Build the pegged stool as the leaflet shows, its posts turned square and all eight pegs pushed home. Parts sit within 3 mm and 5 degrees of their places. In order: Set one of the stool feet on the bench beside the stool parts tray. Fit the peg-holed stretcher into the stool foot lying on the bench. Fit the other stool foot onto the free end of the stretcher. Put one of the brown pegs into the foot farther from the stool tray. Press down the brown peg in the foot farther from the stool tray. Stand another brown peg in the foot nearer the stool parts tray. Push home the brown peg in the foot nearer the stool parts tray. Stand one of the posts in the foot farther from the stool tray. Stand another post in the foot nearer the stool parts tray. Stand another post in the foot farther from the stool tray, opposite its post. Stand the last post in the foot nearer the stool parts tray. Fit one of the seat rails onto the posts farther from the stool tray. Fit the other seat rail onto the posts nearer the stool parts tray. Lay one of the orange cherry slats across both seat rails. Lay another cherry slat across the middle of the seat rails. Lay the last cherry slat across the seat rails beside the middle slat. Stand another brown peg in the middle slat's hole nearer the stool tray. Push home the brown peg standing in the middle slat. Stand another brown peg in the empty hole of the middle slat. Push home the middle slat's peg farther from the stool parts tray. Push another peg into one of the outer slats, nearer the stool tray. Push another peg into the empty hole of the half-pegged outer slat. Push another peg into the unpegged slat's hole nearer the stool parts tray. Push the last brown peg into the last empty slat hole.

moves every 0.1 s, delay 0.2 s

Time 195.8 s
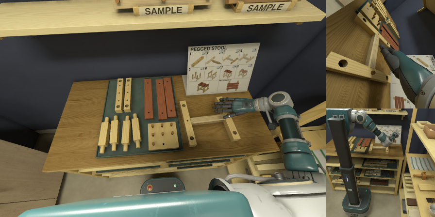C559 R593660340497596528401492514025t558602575i525638604m504647609r482644599l458620588e599610248 E496559

Rt470456502i497432506m502424454r507410463l518423481
Rt472462496m503465455r505446451l514443459
Rt481478494m501493478l509478462
Rt490489496i501495498m500499493l504498483
Rt496498497m500500497r500500494l501500495
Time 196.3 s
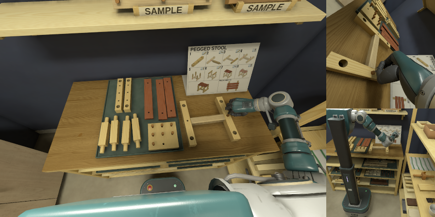C559 R593660339497596528401492514000t529551586i517551626m506544579r490540576l476539569e599610248 E496559

R499500499499500501500t498499498r500501495
R500500500497499504500t499499498
R501500501496498506500
R501500502495498508500t499499499
R501500501495498509500
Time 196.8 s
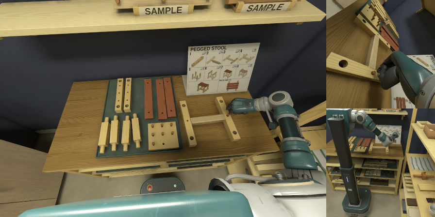C559 R593660340493597525401489513000t522545581i518548624m506544574r490540567l477538560e599610249 E496559

R501500500494498510500
R502501500494498509500
R501501501494498509500
R501502501494498509500
R501503501495498508500
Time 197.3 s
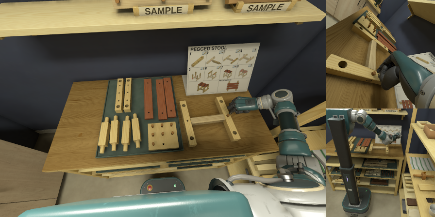C559 R593661340477596515404475511000t521544581i518548624m506544574r490540567l477538560e598609258 E496559

R500506500497499505500
R499509499
R499510498
R499510498
R499511498
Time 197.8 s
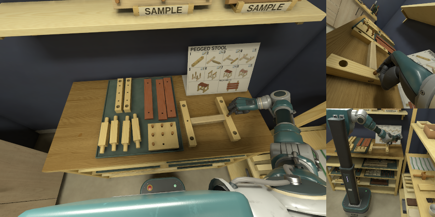C559 R593664341467594509406466511000t521544581i518548624m506544574r490540567l477538560e596607268 E496559

R498514499i500499500
R498516499
hold
Ri499500500
Ri500498499
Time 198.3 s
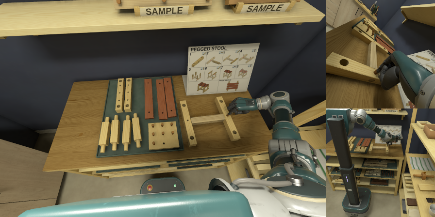C559 R595664342466594511407465510000t521544581i517549625m506544574r490540567l477538560e596607272 E496559

R497516499i499500500
R497514499i500497499
R497506499
R496497499i500498499
R496492499i500498499
R497489499500500499500
